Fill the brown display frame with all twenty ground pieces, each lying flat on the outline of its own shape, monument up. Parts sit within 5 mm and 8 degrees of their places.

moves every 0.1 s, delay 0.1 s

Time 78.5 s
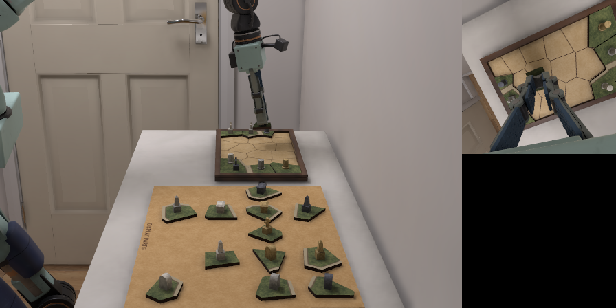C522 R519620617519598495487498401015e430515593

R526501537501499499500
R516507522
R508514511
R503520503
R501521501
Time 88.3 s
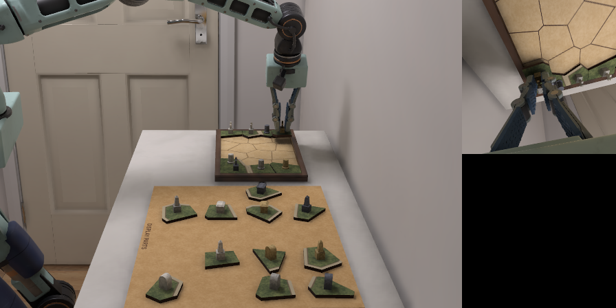C522 R530629624500595530400499502011e448537582

hold
hold
R500503500
R500506501
R501507501
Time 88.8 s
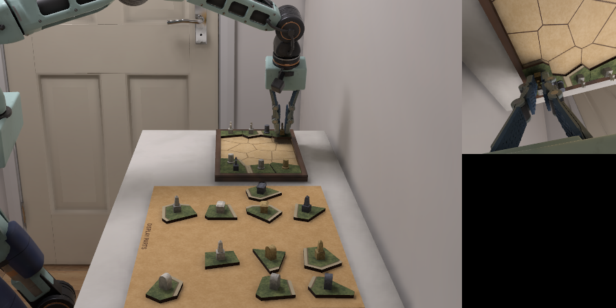C522 R530630624500595530400500502011e448538582

R501505500
R501503500
R501503502
R501503502
hold
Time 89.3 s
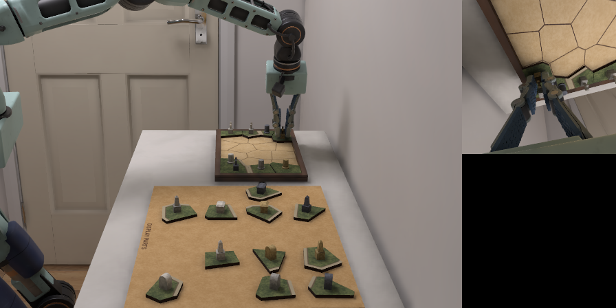C522 R531632624500595530400500502011e449540582

R501501500
hold
hold
R501501500500500500510
R501501500500500500507
hold
